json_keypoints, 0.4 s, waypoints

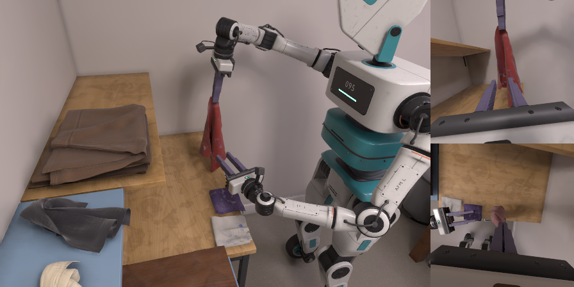R 559 -200 1134, 11 -10 -99, 1 -100 10, 2. L 545 -72 945, 31 -95 5, -95 -31 0, 34. Base. Camera 764 756 1575, -18 -81 -55, -98 20 3
{"right": {"points": [545.4, -188.6, 1252.7, 558.4, -189.2, 1132.9, 558.7, -211.0, 1135.1]}, "left": {"points": [508.0, 41.9, 938.8, 519.2, -80.4, 945.1, 570.5, -63.9, 945.0]}, "base": [0.0, 0.0, 0.000]}

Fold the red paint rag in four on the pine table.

{"right": {"points": [545.4, -188.4, 1252.8, 558.5, -189.9, 1133.1, 558.7, -209.8, 1135.0]}, "left": {"points": [506.9, 35.1, 933.8, 521.2, -86.8, 940.2, 572.1, -68.9, 940.1]}, "base": [-0.1, 0.0, 0.000]}
